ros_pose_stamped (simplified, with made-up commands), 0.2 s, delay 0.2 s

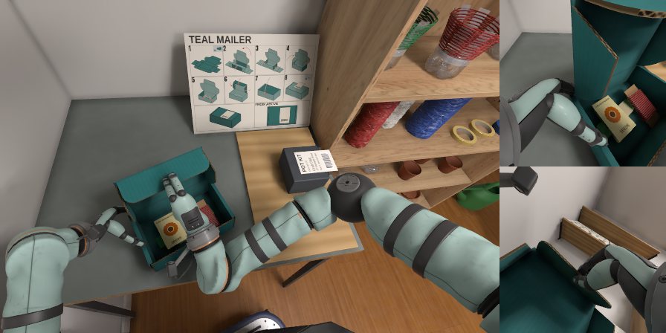R 512 73 199, 97 12 -22, 22 3 97, 0, tips 13 34 104, 16 45 106, 4 45 105. L 505 164 64, -25 -67 -70, -96 8 27, 81, tips 14 10 103, 18 -88 104, 3 -88 105. Base. Camera 230 78 654, 47 -32 -82, -43 -90 11
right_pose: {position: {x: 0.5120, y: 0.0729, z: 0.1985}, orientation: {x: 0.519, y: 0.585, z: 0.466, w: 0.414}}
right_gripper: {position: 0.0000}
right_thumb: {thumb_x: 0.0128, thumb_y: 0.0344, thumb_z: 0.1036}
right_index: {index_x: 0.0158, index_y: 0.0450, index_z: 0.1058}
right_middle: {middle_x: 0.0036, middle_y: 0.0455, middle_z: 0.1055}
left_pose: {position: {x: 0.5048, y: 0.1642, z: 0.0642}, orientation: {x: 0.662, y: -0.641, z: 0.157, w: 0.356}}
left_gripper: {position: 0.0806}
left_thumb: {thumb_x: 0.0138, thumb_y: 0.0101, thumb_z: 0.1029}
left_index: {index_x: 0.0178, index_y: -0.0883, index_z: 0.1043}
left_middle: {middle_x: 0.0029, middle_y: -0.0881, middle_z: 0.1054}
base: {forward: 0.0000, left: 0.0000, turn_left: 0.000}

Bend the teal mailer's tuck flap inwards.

right_pose: {position: {x: 0.5132, y: 0.0729, z: 0.1871}, orientation: {x: 0.500, y: 0.565, z: 0.490, w: 0.437}}
right_thumb: {thumb_x: 0.0149, thumb_y: 0.0521, thumb_z: 0.0953}
right_index: {index_x: 0.0169, index_y: 0.0313, index_z: 0.0992}
right_middle: {middle_x: 0.0035, middle_y: 0.0391, middle_z: 0.1023}
left_pose: {position: {x: 0.5049, y: 0.1646, z: 0.0608}, orientation: {x: 0.661, y: -0.644, z: 0.159, w: 0.352}}
left_gripper: {position: 0.0702}
left_thumb: {thumb_x: 0.0027, thumb_y: 0.0029, thumb_z: 0.1028}
left_index: {index_x: 0.0178, index_y: -0.0877, index_z: 0.1043}
left_middle: {middle_x: 0.0039, middle_y: -0.0881, middle_z: 0.1054}
base: {forward: 0.0000, left: 0.0001, turn_left: 0.001}
